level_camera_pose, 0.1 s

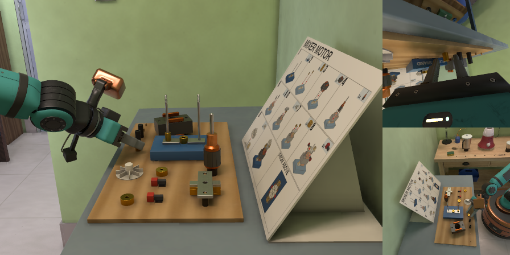R -149 345 856, 59 59 55, -68 0 73, 34. Camera 379, -1 34 94, 100 3 0
R463586464559559555432500573034

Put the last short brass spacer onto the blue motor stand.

R464588465559559555431500573034
